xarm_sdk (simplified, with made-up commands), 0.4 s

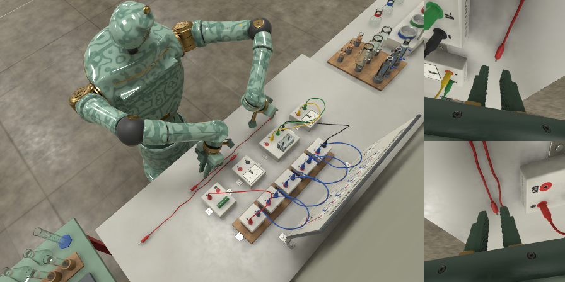R 533 -73 853, 2 -47 -88, 100 -2 3, 18. L 528 320 854, 2 51 -86, -100 -5 -5, 18. Base. Camera 968 -283 1854, -44 28 -85, 68 73 -11
right.set_servo_cartesian([533.0, -73.5, 853.4, 177.8, 28.2, 87.6])
right.set_gripper_position(142)
left.set_servo_cartesian([528.4, 320.3, 854.0, -176.7, 30.3, -85.4])
left.set_gripper_position(142)
base.move(0.0, 0.0, 0.0)

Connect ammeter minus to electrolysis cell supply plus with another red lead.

right.set_servo_cartesian([527.6, -103.7, 833.2, 179.6, 34.2, 89.9])
left.set_servo_cartesian([523.9, 306.5, 834.3, -180.1, 36.0, -90.3])
base.move(0.0, -0.1, 0.0)
